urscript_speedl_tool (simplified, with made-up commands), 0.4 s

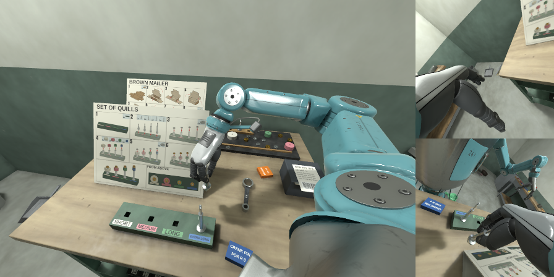R -4 347 293, 0 100 0, -69 0 -72, 5, tips 15 36 124, 24 55 125, 7 56 125. L -466 311 38, 0 100 0, 72 0 -70, 96, tips 15 12 123, 21 -106 124, 4 -106 125. Base. Head -46 36. Camera 1311, 0 59 81, 100 0 0

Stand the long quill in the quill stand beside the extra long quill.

right: speedl(in_tool([-0.026, 0.220, 0.020, -0.01, 0.00, -1.15]), a=5)
right: rq_move(255)
right: set_thumb([0.000, 0.000, 0.000])
right: set_index([0.000, 0.000, 0.000])
right: set_middle([0.000, 0.000, 0.000])
left: speedl(in_tool([0.000, 0.000, 0.000, 0.00, 0.00, 0.00]), a=5)
left: rq_move(0)
left: set_thumb([0.000, 0.000, 0.000])
left: set_index([0.000, 0.000, 0.000])
left: set_middle([0.000, 0.000, 0.000])
set_base([0.000, 0.000, 0.000])
set_head([0.00, 0.00])
